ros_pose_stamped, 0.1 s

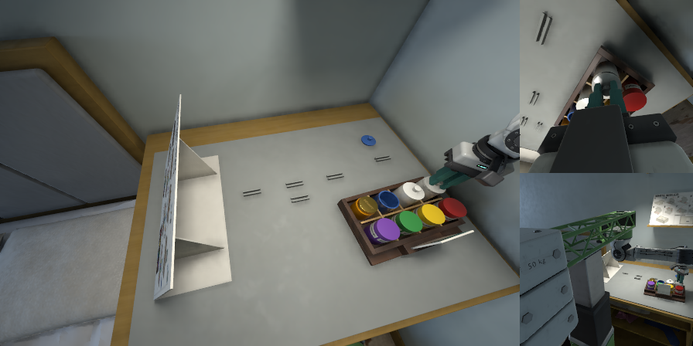R 639 -367 110, 0 0 -100, -66 -75 0, 16. Base. Head -12 58. Camera 510 181 539, 52 -11 -85, -21 -98 0
pose: {position: {x: 0.6385, y: -0.3667, z: 0.1105}, orientation: {x: -0.936, y: 0.351, z: 0.000, w: 0.001}}
gripper: {position: 0.0161}
base: {forward: 0.0000, left: 0.0000, turn_left: 0.000}
head: {pan: -0.208, tilt: 1.012}

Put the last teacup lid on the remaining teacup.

pose: {position: {x: 0.6383, y: -0.3668, z: 0.1075}, orientation: {x: -0.936, y: 0.351, z: 0.000, w: 0.001}}
gripper: {position: 0.0000}
